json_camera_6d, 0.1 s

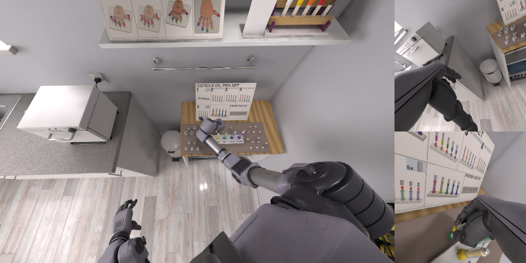R 137 -28 967, 0 40 92, 79 -56 24, 10, tips 14 32 124, 21 58 126, 5 57 125, -12 43 55, -28 41 51. L -290 395 625, 0 40 92, 41 84 -36, 96, tips 15 12 123, 26 -105 124, 5 -106 125, -16 -106 122, -40 -102 103. Base. Camera 960, 0 -40 -92
{"right": {"position": [0.137, -0.028, 0.967], "rotation": [-0.608, -0.728, 0.316, 0.794, -0.558, 0.242], "gripper": 0.010, "thumb": [0.014, 0.032, 0.124], "index": [0.021, 0.058, 0.126], "middle": [0.005, 0.057, 0.125], "ring": [-0.012, 0.043, 0.055], "little": [-0.028, 0.041, 0.051]}, "left": {"position": [-0.290, 0.395, 0.625], "rotation": [0.913, -0.374, 0.161, 0.407, 0.838, -0.364], "gripper": 0.096, "thumb": [0.015, 0.012, 0.123], "index": [0.026, -0.105, 0.124], "middle": [0.005, -0.106, 0.125], "ring": [-0.016, -0.106, 0.122], "little": [-0.040, -0.102, 0.103]}, "base": [0.000, 0.000, 0.000]}

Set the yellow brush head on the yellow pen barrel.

{"right": {"position": [0.137, -0.029, 0.966], "rotation": [-0.642, -0.703, 0.305, 0.766, -0.589, 0.256], "gripper": 0.000, "thumb": [0.017, 0.047, 0.119], "index": [0.020, 0.048, 0.122], "middle": [0.005, 0.052, 0.123], "ring": [-0.012, 0.044, 0.055], "little": [-0.028, 0.041, 0.051]}, "left": {"position": [-0.290, 0.395, 0.625], "rotation": [0.913, -0.374, 0.161, 0.407, 0.838, -0.364], "gripper": 0.096, "thumb": [0.015, 0.012, 0.123], "index": [0.026, -0.105, 0.124], "middle": [0.005, -0.106, 0.125], "ring": [-0.016, -0.106, 0.122], "little": [-0.040, -0.102, 0.103]}, "base": [0.000, 0.000, 0.000]}
